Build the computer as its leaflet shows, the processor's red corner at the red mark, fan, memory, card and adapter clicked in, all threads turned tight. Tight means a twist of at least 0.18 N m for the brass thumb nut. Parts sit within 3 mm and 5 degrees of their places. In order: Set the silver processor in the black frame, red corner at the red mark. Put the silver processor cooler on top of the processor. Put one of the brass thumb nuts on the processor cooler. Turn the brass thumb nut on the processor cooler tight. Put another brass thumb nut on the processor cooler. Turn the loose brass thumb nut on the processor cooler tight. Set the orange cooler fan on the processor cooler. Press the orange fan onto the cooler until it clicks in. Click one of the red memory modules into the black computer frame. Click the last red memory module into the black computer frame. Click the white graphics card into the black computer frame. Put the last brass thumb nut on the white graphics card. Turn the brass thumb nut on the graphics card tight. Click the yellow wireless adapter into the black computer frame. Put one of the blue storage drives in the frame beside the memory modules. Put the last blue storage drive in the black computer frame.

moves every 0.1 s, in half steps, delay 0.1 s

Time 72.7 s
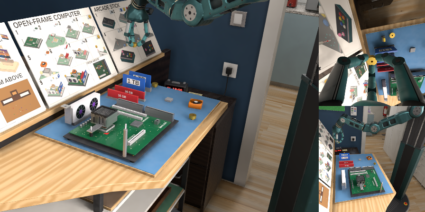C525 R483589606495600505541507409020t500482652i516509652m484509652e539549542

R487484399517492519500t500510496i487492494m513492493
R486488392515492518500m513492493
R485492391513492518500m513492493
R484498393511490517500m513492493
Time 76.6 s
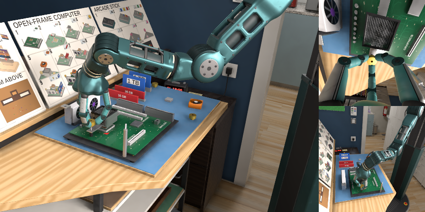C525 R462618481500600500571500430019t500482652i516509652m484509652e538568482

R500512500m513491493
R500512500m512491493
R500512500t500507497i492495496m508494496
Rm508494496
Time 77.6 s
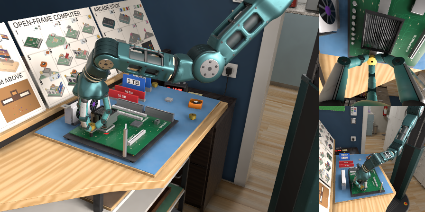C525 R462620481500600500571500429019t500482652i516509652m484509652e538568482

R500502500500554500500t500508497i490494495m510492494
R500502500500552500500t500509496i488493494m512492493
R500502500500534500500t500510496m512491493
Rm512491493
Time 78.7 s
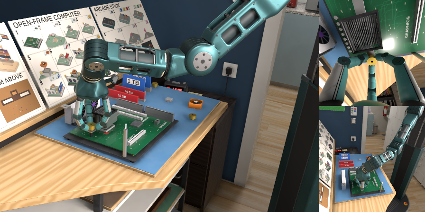C525 R462620481500600500537500407022t500481652i517510652m483510652e533563479

hold
hold
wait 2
R500494500
R498488499
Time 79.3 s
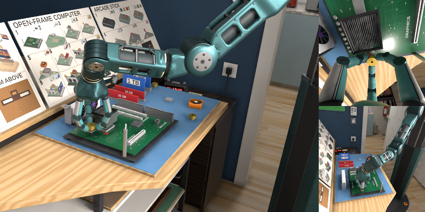C525 R462621481500600500537500407025t500479652i518511652m482510652e533563479

R498478499t500499500
R500474500
R500482500
Ri501500500m499501500
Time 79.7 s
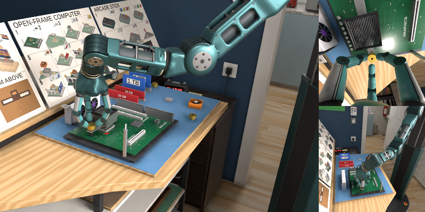C525 R462617481500600500537500407025t500479652i518511652m482510652e533563479

R500498500t500499500
Rm499501501
Rt500502500i498499500m501499501
Rt500505500i496498500m503498500
Rm504497500
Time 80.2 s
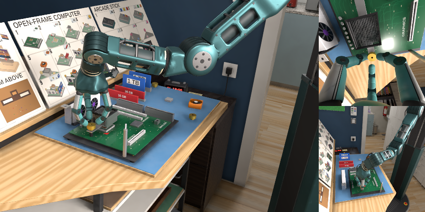C525 R462616481500600500537500407026t500479652i518511652m481511653e533563479

Rt500505500i496497500m505497500
Rt500505500i496497500
Ri496497500m505497500
Rt500505500i495497500m505497500
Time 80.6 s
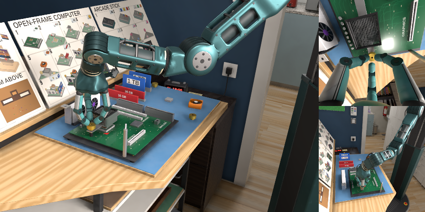C525 R462616481500600500537500407014t500485652i513508653m486508653e532563479

Rt500505500i495497500m505497500
Rt500505500i495497500m505497500
Rt500505500i495497500m505497500
R500500500500494500500t500505500i495497500m505497500
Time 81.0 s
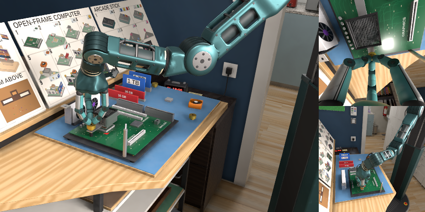C525 R462616481500600500537500407002t500491652i508505653m492505653e532563479

R500500500498460499500t500502499i496498498m504498498
R500500500498422499500t500505498i493496496m507496496
R502500501500402500500t500506497i493496496m507496496
R502500501502400501500
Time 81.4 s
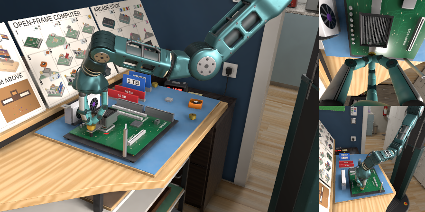C525 R462616481501600499576499435000t500492653i507504653m493504653e538569482

R501500503499398502500t500505498
R499502502499406502500
R499518502499440502500
R500532500500484500500
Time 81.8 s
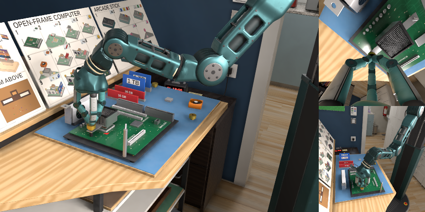C525 R461617481500600500600500491000t500493653i507504653m493504653e543572487

R502530501500540500500
R502530501499584497500t500511494i487492492m513492492
R502530501498606495500t500516491i480488486m520488486
R500530500500612496500t500518489i478487484m523487484
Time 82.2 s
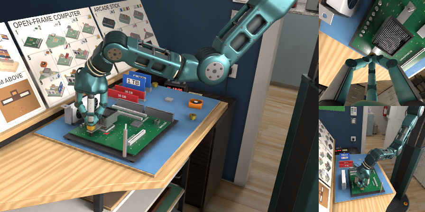C525 R462617481499600499589501455000t500493653i506504653m494504653e542571485

R501528498502612496500t500517490
R501528498502610496500
R501528498500610496500
R501524498500604496500
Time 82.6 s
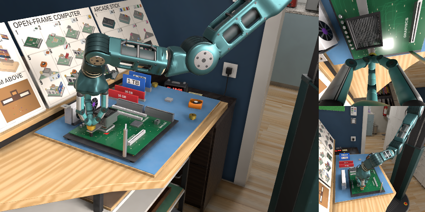C525 R461617481499600499531500405000t500494652i506503652m494503652e532563480

R501510498502568496500
R501496498
R501492498501506498500
hold
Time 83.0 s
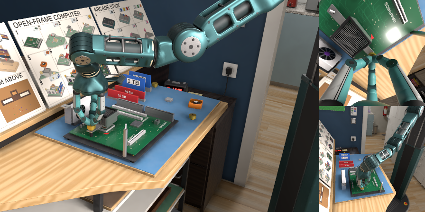C525 R461617481500600500492500400000t500494652i506503652m494503653e524554478

hold
hold
hold
hold
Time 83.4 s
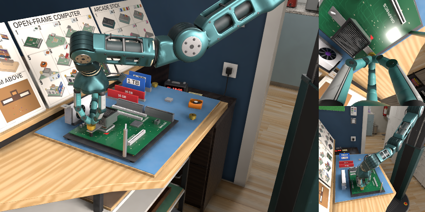C525 R462616481500600500491500400000t500494652i506503652m494503653e524554478

R497502501
R497500501t500511494i485491491m515491491
Rt500504498i494497497m506497497
Rt500503498i495497497m505497497
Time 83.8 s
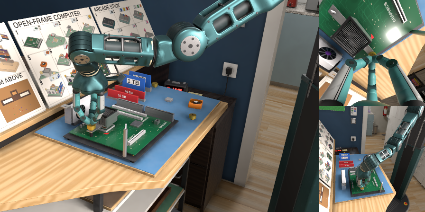C525 R461616481500600500491500400000t500493652i506504653m494503653e524553478

Ri495497497m505497497
R500502500
R500502500500476500500t500504498
R500502500500434500500
R501500498500404500500
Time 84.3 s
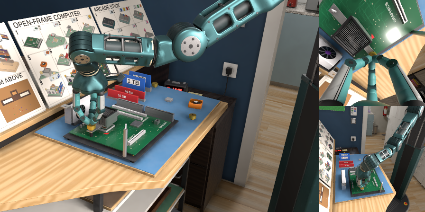C525 R461616481500600500504500400000t500492653i507504653m493504653e528558478

R503498499500394500500
R502500501499392502500i495497497m505497497
R501502503499392502500
R501502503500392500500
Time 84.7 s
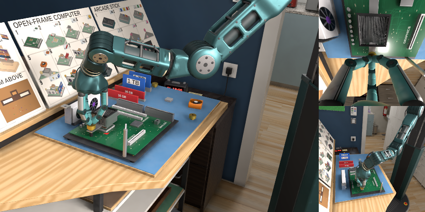C525 R461616481500600500573499431000t500492653i507504653m493504653e539569483

R499500502500392500500
R499508502499416502500
R499526502499458502500
R502530501500512500500
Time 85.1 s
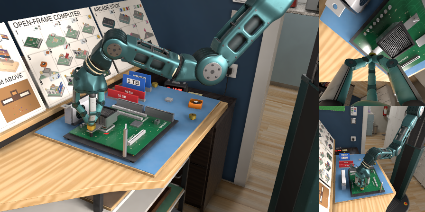C525 R461617481500600500600500491000t500492653i507504653m494504653e543572487

R504530502499564497500t500506497i492495496m508495496
R503530499500596496500t500513493i484491490m516491490
R503530499500608496500t500517490i478488485m522488485
R501530498500610496500t500517490
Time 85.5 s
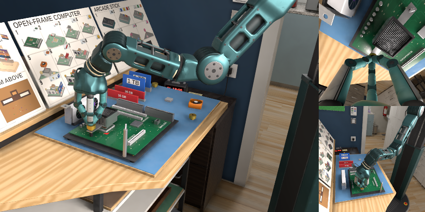C525 R461617481499600500585501447000t500493652i506504652m494503652e539569483

R501528498500610496500
R502528496500610496500t500517491
R500528496500610496500
R500518496502586496500
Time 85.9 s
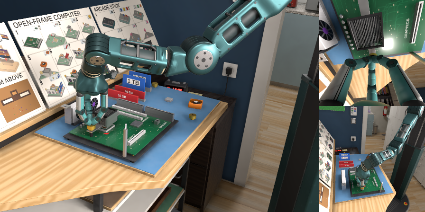C525 R461617482499600499523499403000t500493652i506503652m495503652e527557479

R502502496502546496500
R502494496m521488485
R501494498i478488485
hold
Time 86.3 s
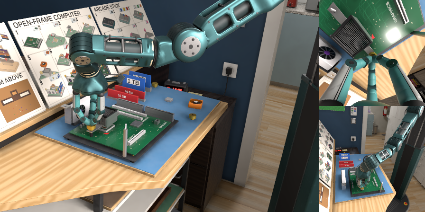C525 R461617481500600500494500400000t500493652i506503652m494503652e524554478

hold
R502498501
R500500500500478500500
R498502499500436500500
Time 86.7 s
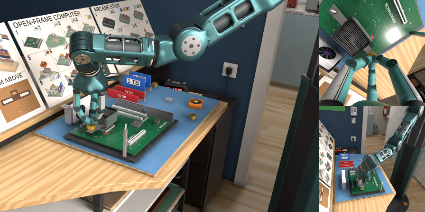C525 R461616481500600500495500400000t500493652i506503653m494503652e525555478

R500502500500404500500
R502498501499394502500t500515492i481489488m519489488
R504498502499394502500t500507496i490494494m510494494
R501500503500394500500t500503498i495497497m505497497
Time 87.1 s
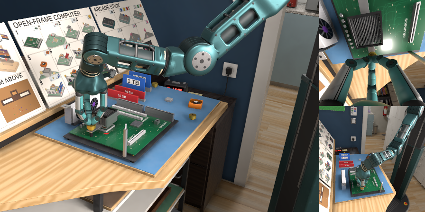C525 R461616481501600499551499414000t500493652i506503653m494503653e534564480

R499502502500394500500i495497497m505497497
R500502500499394502500i495497497m505497497
R500510500499416502500t500504498i495497497
R501526503499458502500
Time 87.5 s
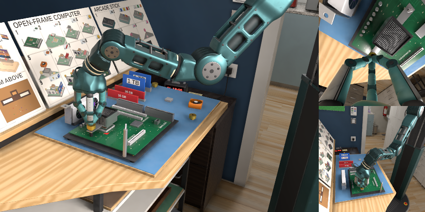C525 R461616481501600500597499474000t500492653i507504653m493504653e542572486

R502530501500514500500m505497497
R504530502499568497500t500507496i492495495m508495495
R502530501500602496500t500513493i484491490m516491490
R503530499500614496500t500517490i479488485m522487485
